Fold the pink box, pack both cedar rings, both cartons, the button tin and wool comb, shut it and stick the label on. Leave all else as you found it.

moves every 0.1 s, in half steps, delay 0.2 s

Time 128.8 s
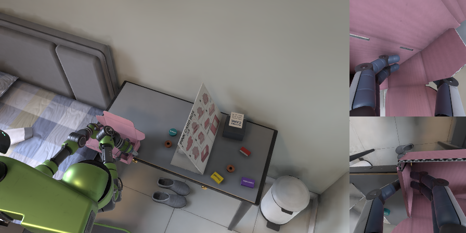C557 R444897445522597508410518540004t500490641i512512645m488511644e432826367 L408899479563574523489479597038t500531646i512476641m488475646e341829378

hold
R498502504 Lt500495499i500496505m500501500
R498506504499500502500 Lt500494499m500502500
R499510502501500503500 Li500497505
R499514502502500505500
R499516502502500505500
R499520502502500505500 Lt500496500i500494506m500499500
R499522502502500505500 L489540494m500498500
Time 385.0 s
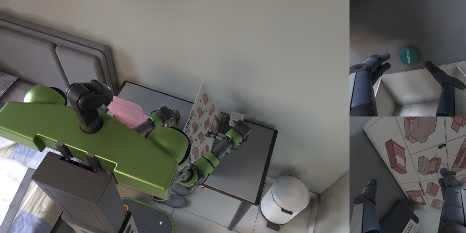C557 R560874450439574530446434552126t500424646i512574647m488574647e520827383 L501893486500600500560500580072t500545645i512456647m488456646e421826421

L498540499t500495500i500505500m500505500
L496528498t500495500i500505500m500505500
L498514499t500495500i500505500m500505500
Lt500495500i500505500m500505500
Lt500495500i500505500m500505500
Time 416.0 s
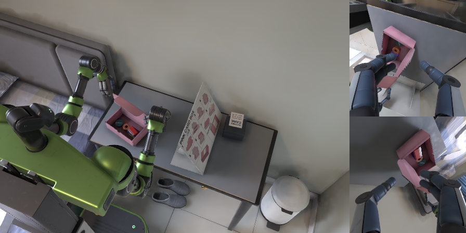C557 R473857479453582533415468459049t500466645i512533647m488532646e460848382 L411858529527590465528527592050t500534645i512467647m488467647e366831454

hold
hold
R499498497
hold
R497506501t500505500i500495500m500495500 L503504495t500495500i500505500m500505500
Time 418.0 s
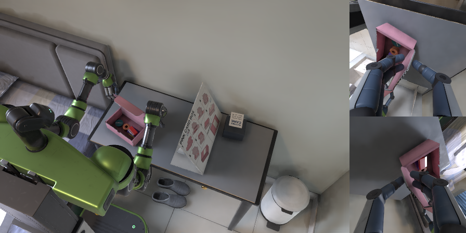C557 R470869484459590516419471449010t500486645i512512646m488516646e459846389 L416868526525589463530529591014t500517645i512486647m488486647e368833451

R490500485511526506500t500501500i500495500m500498500 L492500486497472489500t500496500i500505500
R484500480518540508500t500501500i500498500m500499500 L487500479496460482500t500501500i500505500
R479500477522548510500t500510495i500494497m500492497 L485500473495450477500t500499500i500503500m500501500
R473500478526554510500t500520489i500487493m500484493 L484500471497446473500t500490496i500506497m500509497
R472502480529556509500t500526484i500482490m500478489 L490500469498444471500t500480490i500513493m500516493
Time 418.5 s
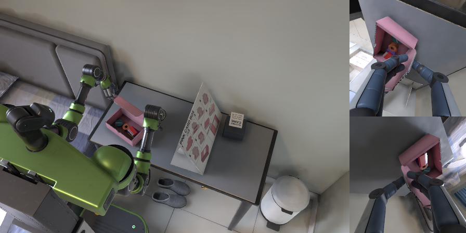C557 R469869483459587528413472460004t500489646i512506647m488514647e458848384 L415869524536587467518528594007t500514646i512493647m488487646e366836448

R472502485530556507500t500523486i500485491m500478489 L492502468500444470500t500474485i500517490m500521490
R472502489528556507500t500522487i500485492 L498502467500444470500t500477487m500521490
R472500493527556506500 L501502469502444471500t500479488i500513493
R471500498528558504500 L506502469504442472500t500479489
R470500500527558501500 L507502470506442473500i500514492
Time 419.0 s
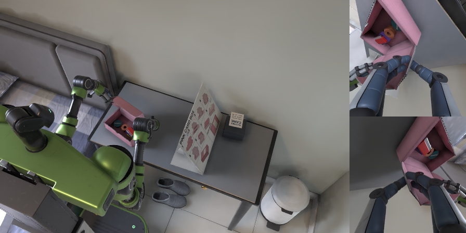C557 R464869480471577557405472490000t500493643i512504644m488512646e453852368 L414869519562577486486528595000t500509643i512498644m488491646e359845432

R470502501525560500500 L510502469506440476500t500480489i500515492
R469502503522560498500 L513502468508440482500
R467502507518562496500t500520489i500483491 L516502468506440485500
R465502510514562496500 L518502467507438488500
R464504507517558494500 L516506468510442485500
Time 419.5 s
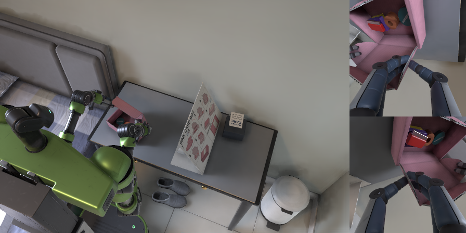C557 R459869480499567575408470525000t500494643i512505645m488511646e451852360 L415869514573566517453529583000t500509643i512497644m488491646e355851414

R465510501524550490500 L511512467518450480500i500517490m500517491
R466518491533538482500i500480489m500483491 L500520466526462473500
R467526482542524473500 L493526464536476467500
R468534475546512466500 L485534462544488462500
R472540473550504464500 L481540464549496461500
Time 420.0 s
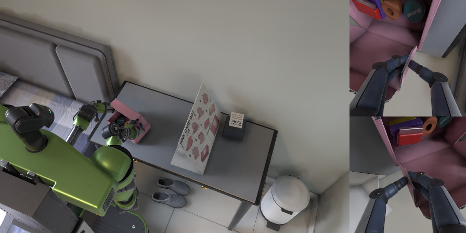C557 R454871480531554579420470552000t500494643i512506645m488509645e448852365 L416871510569554549430530565000t500509643i512496645m488493645e350853399

R474540477547500464500 L483540468546500462500
R480536482540498469500 L489536474538502468500t500481490i500519489m500516492
R484530487532498474500 L494532478532502474500
R488526489526498478500 L496528482528502479500
R488526489525498480500 L496528482524502481500
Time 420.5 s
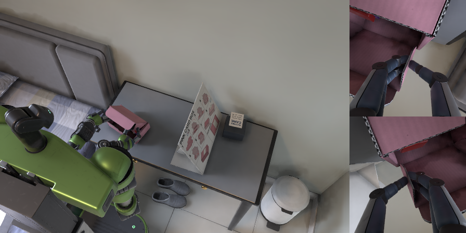C557 R450878476543519588416473546000t500493643i512506645m488509645e449853358 L413877505575519563434526571000t500509643i512496645m488493645e341851383

R490524490522498480500 L497528485523504483500
R490522492521498482500 L499526486520504484500
R493514496
Rt500519490i500479488m500485492 L505512491
L504506493504502497500
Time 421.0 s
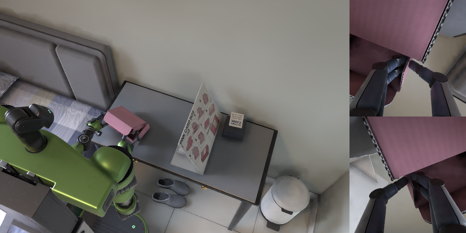C557 R448882474543500590412477542000t500493643i512506645m488509645e449853359 L412881503576500564437522575000t500509643i512496645m488493645e340851382

R497500501501500498500
R497498501 Lt500481491i500520488
hold
hold
Rt500519491m500486493
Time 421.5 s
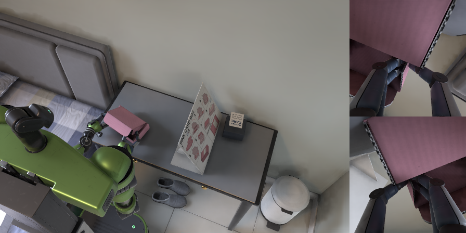C557 R448883474543496590412478541000t500493643i512506645m488509645e448852360 L412882502577495564439522576000t500509643i512496645m488493645e341851382

Rt500509496i500489495m500493497 Lt500486494i500515491m500510495
Rt500500499i500500501m500501500 Lt500490497i500512494m500506497
Rt500499500i500502500m500502500 Lt500493498i500509495m500504498
Rt500498500i500503500m500503500 Lt500495499i500508496m500503499
Rt500498499i500504499m500504500 Lt500496499i500507496m500503499
Rt500491500i500511500m500509501 Lt500497499m500502499
Rt500489501i500511501 Li500505497m500501499
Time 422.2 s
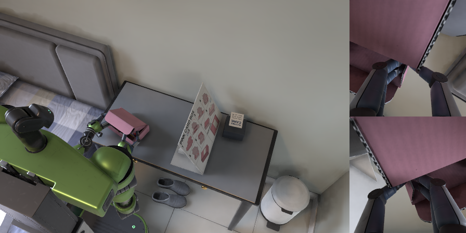C557 R448883474543496590412478541003t500489644i512509646m488511645e448852360 L412882502577495564439522576000t500511645i512496645m488492646e341851382

Rt500488501m500507501 Lt500497499i500504498
Rt500491501 Li500503498
Ri500502500 Lt500497499
R491500488t500498501 Li500503499m500501500
R475498470t500502500i500501500
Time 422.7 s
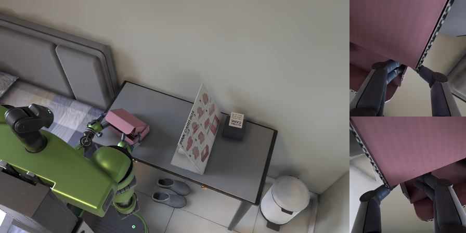C557 R447882474543496590411478541027t500475645i512519646m488520646e448852360 L412882502577495563439522576000t500511645i512496644m488491646e341851382

R460498453t500504500 Li500503499m500501500
R451498443t500505500 Lt500498499
R458498452t500505500 Lt500497499
R473498469t500505499 Lm500502499
Rt500504499
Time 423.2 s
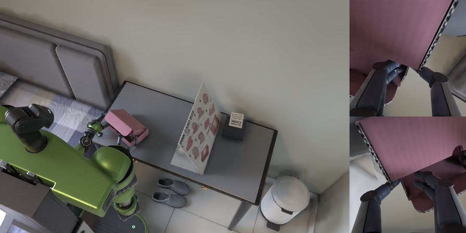C557 R442882467543496590412478541028t500475646i512520646m488520646e449853358 L412882502577495563439522576001t500511645i512496644m488491646e341851382

Rt500504499
hold
hold
hold
R506496489t500502500
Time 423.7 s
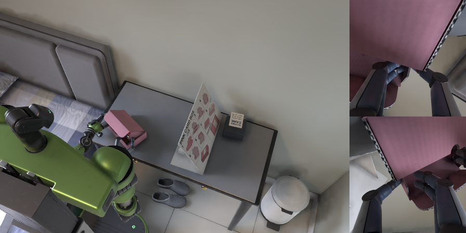C557 R439882465543496590412478541025t500478645i512520646m488520646e449853357 L412882502577495563439521576000t500511645i512497644m488491646e341851382

R510494478
R501490457
R485488439
R473484421t500499500
R471480416t500498500
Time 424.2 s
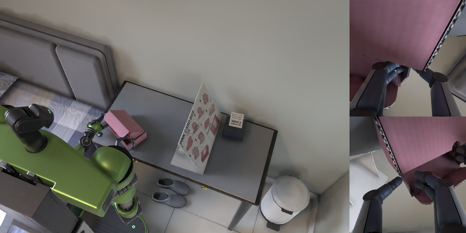C557 R440882462543496590412478541023t500480645i512520646m488520646e451853355 L412882502577495563439522576000t500511645i512497644m488491646e341851382

R479484434
R490490460
hold
R500498496
hold
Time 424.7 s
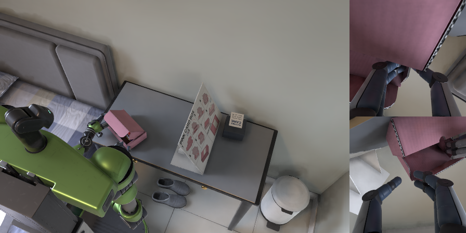C557 R436879448543496590411478541025t500478645i512520646m488520646e457852350 L412882502577495563439521576001t500511645i512497644m488491646e341851382

hold
R532470479494502506500t500491500i500509500m500509500
R561444465488504514500t500483500i500517500m500517500
R578428475474504527500t500476500i500524500m500524500
R572430498464502537500t500474500i500527500m500527500
R554438523455494544500t500477500i500524500m500525500
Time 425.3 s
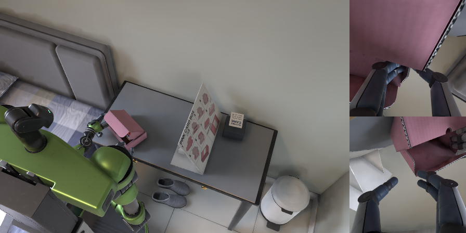C557 R441874445544502590413476543047t500467646i512531647m488531647e460852346 L412882502577495563439522576000t500511645i512497644m488491646e341851382

R536442534453486545500
R519444540453472543500
R506444542455462539500
R494446545461452533500
R485448544465444526500i500501500
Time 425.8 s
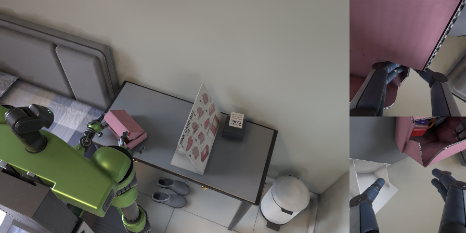C557 R450863450531541586418466546101t500440646i512558647m488559647e462850338 L412882502577495563439521576000t500511645i512497644m488491646e341851382

R479452546471438520500
R478460545474434513500
R480468544476432507500
R483476543477430504500
R487484545478430502500
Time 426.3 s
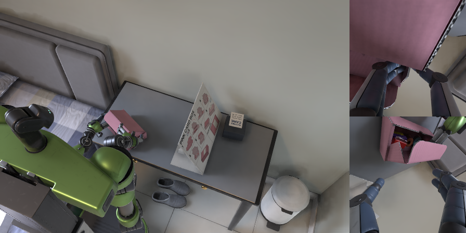C557 R446855459489563577411460520102t500440646i512559647m488560647e454852344 L412882502577495563439521576000t500511645i512497644m488491646e341851382

R491490545479430500500
R497496546480430498500
R504502546481430497500
R509506546481428497500
R512512548483428498500
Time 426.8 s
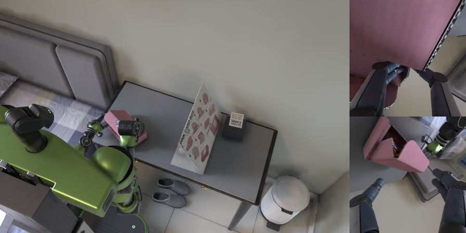C557 R443853468456573553411459482102t500440646i512559647m488560647e451852362 L412882502577496563439521576000t500511645i512497644m488491646e341851382

R511518550482428499500
R509528550483434502500
R489544540485450503500
R473556528489468503500
R469546515
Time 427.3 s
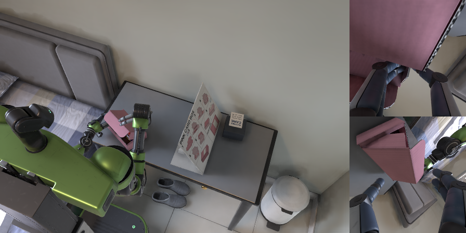C557 R444856477440578520426456450102t500440646i512559647m488560647e454848383 L412882502577496563439521576000t500511645i512497644m488491646e341851382

R478528506
hold
hold
R499500497
hold
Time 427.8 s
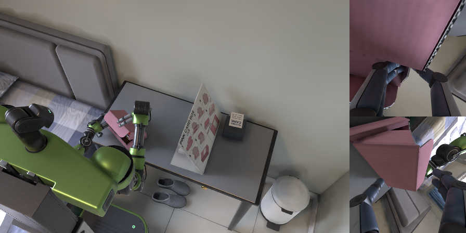C557 R440864480437577507434452442102t500440646i512559647m488560647e455847388 L412882502577495563439522576000t500511645i512497644m488491646e341851382

hold
hold
R499498497
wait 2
R492508498t500501500i500499500m500499500
R487518499500498500500t500507501i500495501m500494501
R479526500t500502500i500498500m500498500
R477530501t500508501i500494501m500494501
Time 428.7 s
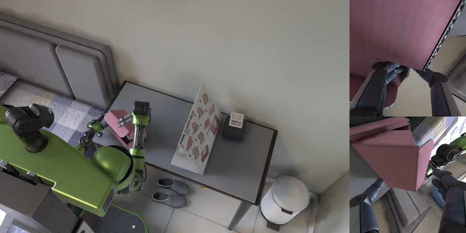C557 R439864480437577508434452442101t500441646i512559647m488559647e454847387 L412882502577495563439521576000t500511645i512497644m488491646e341851382

R476530503t500497499i500501499m500501499
R478528502t500497499
R484520500
R491512500
hold
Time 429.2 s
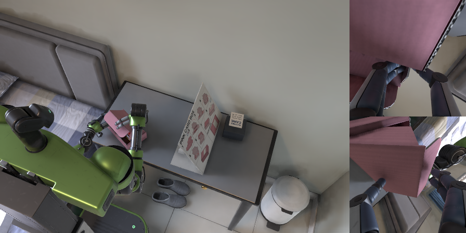C557 R435870481437577507434452442097t500443646i512557647m488556647e453847386 L412882502577495563439521576000t500511645i512497644m488491646e341851382

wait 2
Lt500498500m500501500
Lt500499500i500501500
Lt500501500i500499500m500499500
Lt500502500i500498500m500498500
Lt500504500i500496500m500496500
Lt500504500i500495500m500495500
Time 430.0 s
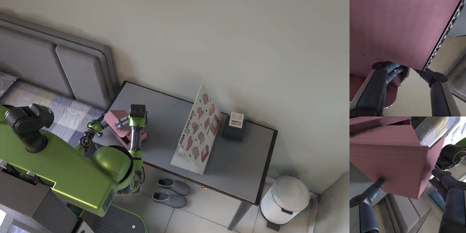C557 R434871481437577507434452442098t500442645i512557646m488557646e453848385 L412882502577495563439522576001t500511645i512496645m488490646e341851382

Lt500507500i500488501m500492500
Li500488501
Lt500504500i500491501
Li500495501
L499498497t500501500m500499500
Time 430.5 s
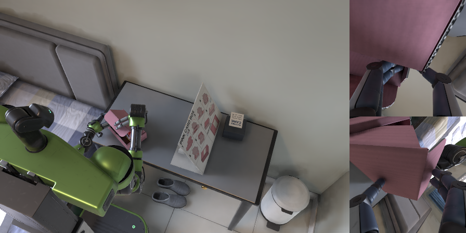C557 R434871481437577507434452442099t500442645i512558646m488557646e453848385 L412883502577496563439522576018t500519645i512486645m488483646e341851382

L489498491i500498501
L476496485
L461494476500498500500
L450492470500496500500
L435490473500486500500
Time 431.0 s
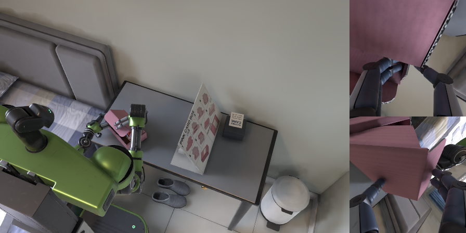C557 R434871481437577507434452442099t500442645i512558646m488557646e453848385 L410882501577496563439521576023t500521645i512480647m488480646e340851381

L424486481500478500500
L414482489500470500500
L417482493500468500500
L438486496500474500500
L465492497
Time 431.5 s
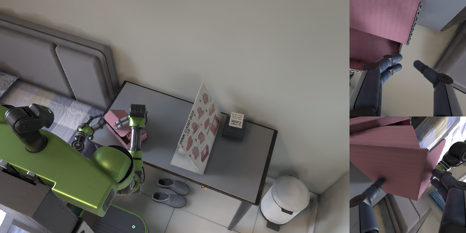C557 R434871481437577507434452442099t500441645i512558646m488557646e453848385 L398880497571496571432522570023t500521645i512480647m488480646e337849371

hold
hold
hold
hold
R497502496503498495500t500509500i500491500m500491500
R497506496507498488500t500506501i500495501m500495501
